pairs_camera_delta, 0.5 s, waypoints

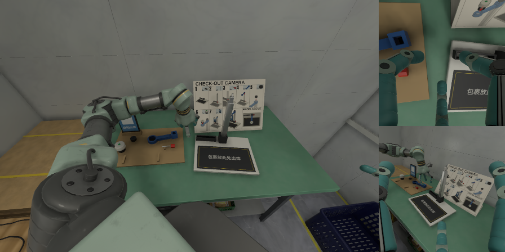R 466 64 306, -70 -53 47, 64 -19 74, 142, tips 0 -82 147, 71 41 147, -71 41 147. L -5 10 722, 13 51 85, 82 -54 20, 60, tips 0 38 147, 33 -19 146, -33 -19 147. Base. Head 41 41. Camera 598, 0 -75 -66

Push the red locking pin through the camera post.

R: position x=+0 y=+0 z=+0 thumb thumb_x=+0 thumb_y=+0 thumb_z=+0 middle middle_x=+0 middle_y=+0 middle_z=+0 | L: position x=-72 y=+52 z=-3 rotation rx=-14.6 ry=+11.4 rz=+27.3 grip=-1 thumb thumb_x=+0 thumb_y=+0 thumb_z=+0 index index_x=+0 index_y=+0 index_z=+0 middle middle_x=+0 middle_y=+0 middle_z=+0 | base forward=+0 left=+0 turn_left=+0.0 | head pan=-0.1 tilt=+0.0
